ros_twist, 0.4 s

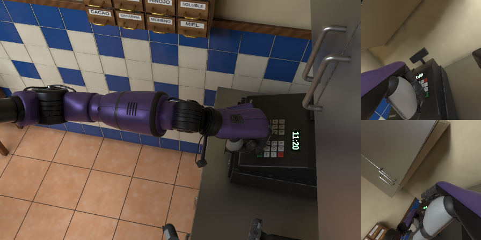R 625 -214 426, 52 85 -5, 86 -52 0, 168, tips 26 -18 216, 37 182 218, 7 183 219, -22 184 213, -49 181 180. L 991 -21 176, 35 -16 -92, -84 38 -39, 0, tips 37 -77 140, 31 -81 217, 11 -76 130, -18 -70 115, -39 -68 105. Camera 433 -371 1196, 32 49 -81, 83 -55 0

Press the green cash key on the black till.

right_twist: {linear: {x: 0.000, y: 0.000, z: 0.000}, angular: {x: 0.00, y: 0.00, z: 0.00}}
right_gripper: {position: 0.168}
right_thumb: {thumb_x: 0.000, thumb_y: 0.000, thumb_z: 0.000}
right_index: {index_x: 0.000, index_y: 0.000, index_z: 0.000}
right_middle: {middle_x: 0.000, middle_y: 0.000, middle_z: 0.000}
right_ring: {ring_x: 0.000, ring_y: 0.000, ring_z: 0.000}
right_little: {little_x: 0.000, little_y: 0.000, little_z: 0.000}
left_twist: {linear: {x: 0.001, y: -0.001, z: -0.009}, angular: {x: 0.00, y: 0.00, z: 0.00}}
left_gripper: {position: 0.000}
left_thumb: {thumb_x: 0.000, thumb_y: 0.000, thumb_z: 0.000}
left_index: {index_x: 0.000, index_y: -0.004, index_z: 0.000}
left_middle: {middle_x: 0.000, middle_y: 0.000, middle_z: 0.000}
left_ring: {ring_x: 0.000, ring_y: 0.000, ring_z: 0.000}
left_little: {little_x: 0.000, little_y: 0.000, little_z: 0.000}
